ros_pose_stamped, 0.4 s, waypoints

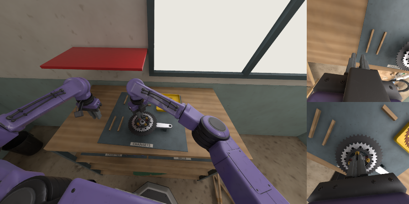R 468 176 106, 0 0 -100, 79 -61 0, 4. L 398 407 123, 0 0 -100, 13 -99 0, 16. Base. Head 13 46. Camera 129 18 597, 68 15 -72, 22 -98 0
right_pose: {position: {x: 0.4683, y: 0.1758, z: 0.1060}, orientation: {x: -0.897, y: -0.442, z: 0.000, w: 0.002}}
right_gripper: {position: 0.0042}
left_pose: {position: {x: 0.3983, y: 0.4067, z: 0.1229}, orientation: {x: -0.998, y: -0.066, z: 0.001, w: 0.000}}
left_gripper: {position: 0.0157}
base: {forward: 0.0000, left: 0.0000, turn_left: 0.000}
head: {pan: 0.220, tilt: 0.800}

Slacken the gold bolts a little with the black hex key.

right_pose: {position: {x: 0.4714, y: 0.1733, z: 0.1058}, orientation: {x: -0.802, y: -0.597, z: -0.001, w: 0.002}}
right_gripper: {position: 0.0000}
left_pose: {position: {x: 0.3982, y: 0.4064, z: 0.1229}, orientation: {x: -0.998, y: -0.066, z: 0.001, w: 0.001}}
base: {forward: 0.0000, left: 0.0000, turn_left: -0.001}
head: {pan: 0.218, tilt: 0.801}
